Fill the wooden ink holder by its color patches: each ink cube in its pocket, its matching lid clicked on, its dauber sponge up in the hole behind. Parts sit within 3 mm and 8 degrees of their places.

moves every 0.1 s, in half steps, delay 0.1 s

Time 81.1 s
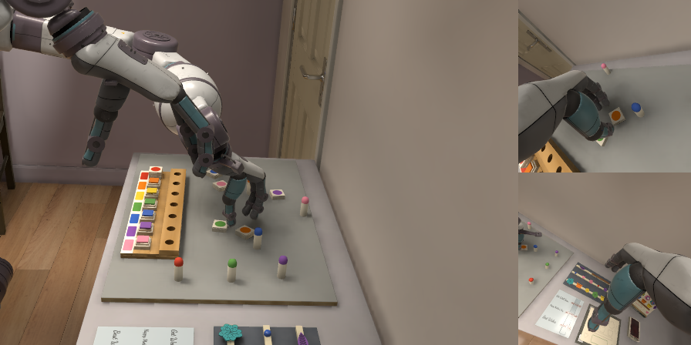C526 R465582424500600500600500506119t521486652i530630654m506630655e340571384 L502666529498600500433499425041t521473653i534411654m509411654e439602614

hold
hold
hold
L502518500
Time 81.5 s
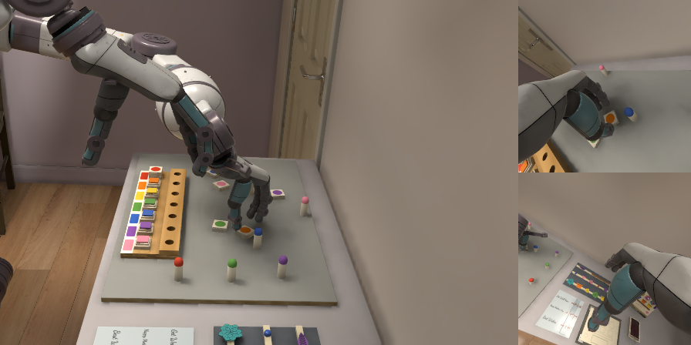C526 R465582424501600500600499506119t521486652i530630654m506630655e340572384 L504666528499600500435500424041t521473653i534411654m509411654e439602611

L502534498
L500534498
L500522500
L500512500
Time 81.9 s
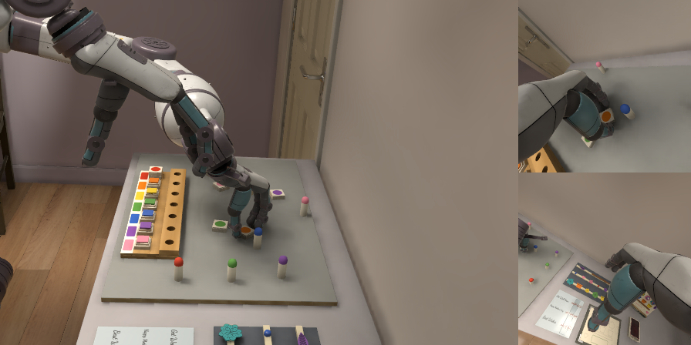C526 R465582424500600500600500506119t521486652i530630654m506630655e340572384 L504671527499600500435500424041t521473653i534411654m509411654e439605610

hold
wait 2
Lt500499500i500501500m500501500
Lt500495500i500505500m500505500
Lt500492500i500508500m500508500
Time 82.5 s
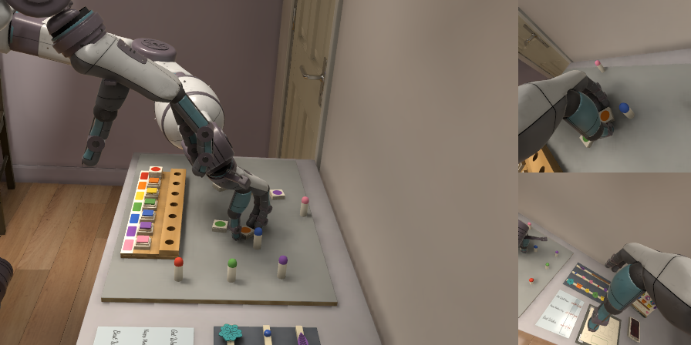C526 R465582424501600500600499506119t521486652i530630654m506630655e340572384 L504672527500600500435499424041t521472653i534411654m509412654e438606610

Lt500489500i500510500m500510500
Lt500496499i500501500m500501500
Lt501492498i500500499m500500499
Lt501489497i499502499m500502498
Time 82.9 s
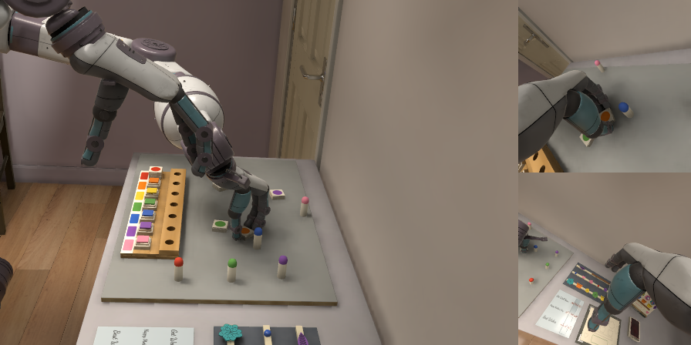C526 R465582424501600500600499506119t521486652i530630654m506630655e340572384 L504672527499600499435499424031t521470654i534419655m509419655e438606610

Lt501488498i499504499
L501502504m500504499
L497492505502502498500i500504499
L492478510502504498500i500505499
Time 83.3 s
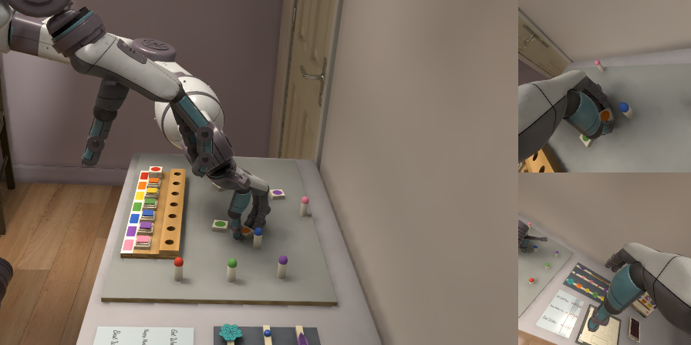C526 R465582424501600500600499506119t521486652i530630654m506630655e340572384 L504672527499600500435499424029t521467653i533418654m509418654e438606611

L472458524500512500500m500505499e502472549
L450448541500520500500e499466580
L432456553500526500500e493472600
L423474559500530502500e486482605
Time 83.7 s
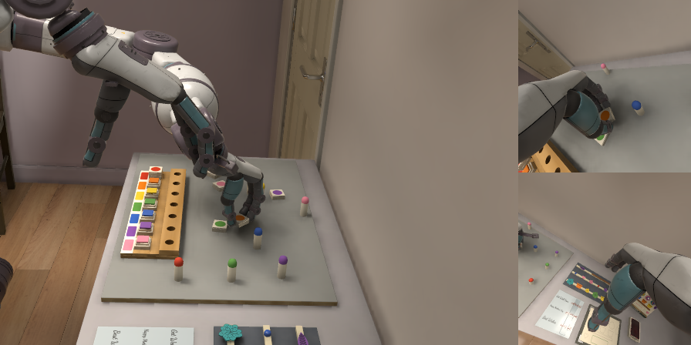C526 R465582424500600500600499506119t521486652i530630654m506630655e340572384 L498665532501600500429501429029t521467653i534418654m509418654e438601621

L423490561500532502500e480488607
L425496561500532502500e475490603
L423500561501530504500e470494600
L421500562501530504500e466492597
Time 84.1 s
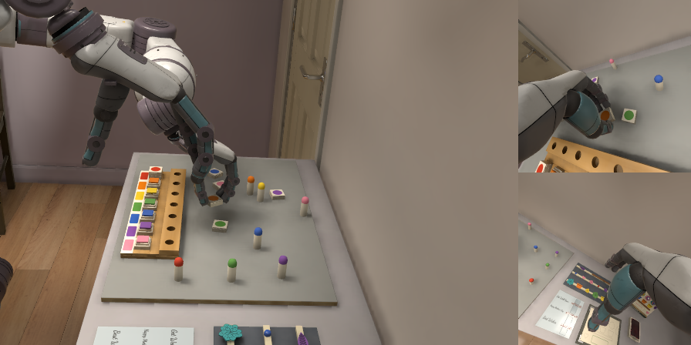C526 R465582424501600500600499506119t521486652i530630654m506630655e340572384 L482661545502600500415501447029t521467653i534418654m509418654e435599643

L421500562500530502500e460490601
L421502562500532502500e455490597
L423502561500532502500e451492594
L423500561500530502500e446488593
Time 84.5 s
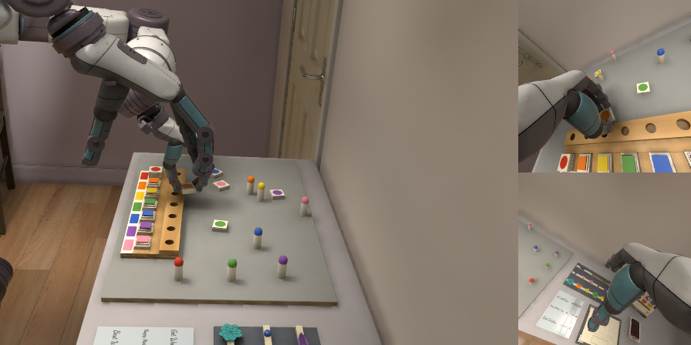C526 R465582424501600500600499506119t521486652i530630654m506630655e340572384 L466661557501600500406501467029t521467653i534418654m509418654e427597663

L425502559500530502500
L430504554500528502500
L448510542499520504500
L467514527499512504500
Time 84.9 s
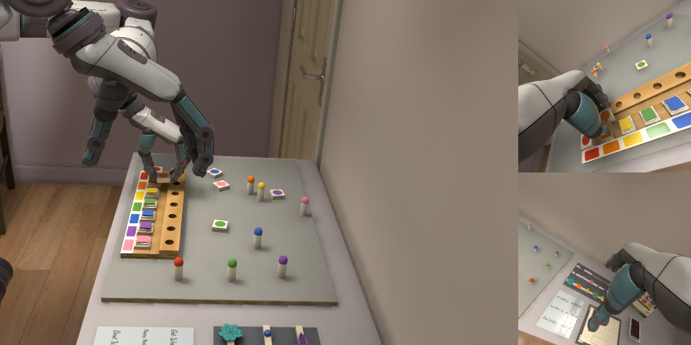C526 R465582424501600500600499506119t521486652i530630654m506630655e340572384 L450662570501600500401501489029t521467653i534418654m509418654e415595682

L486512511500506502500
L497506503
hold
hold
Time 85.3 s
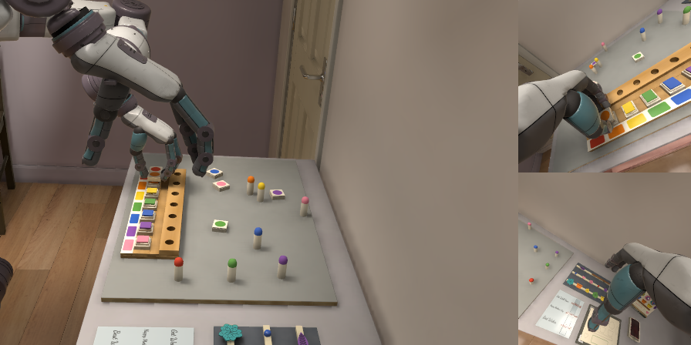C526 R465582424501600500600499506119t521486652i530630654m506630655e340572384 L446664573500600500400500495029t521467653i534418654m509418654e410596687

L503502503490502510500
L506506507479502519500e466498534
L506508507483500514500
L503508503493500506500
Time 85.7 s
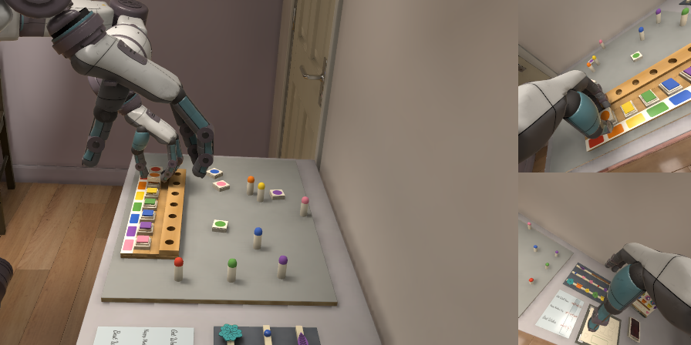C526 R465582424501600500600499506119t521486652i530630654m506630655e340572384 L446664573493600494400493496029t521467653i534418654m509418654e407596691

L497506497
L496502493502500498500
L494504491510500490500
L492506493519500484500
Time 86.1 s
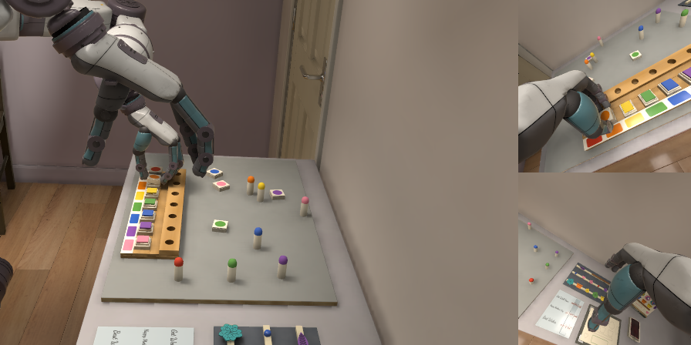C526 R465582424501600500600499506119t521486652i530630654m506630655e340572384 L446665573491599491400491496029t521467653i534418654m509418654e406597692

L495508497516500486500
L500508498
hold
L500506502
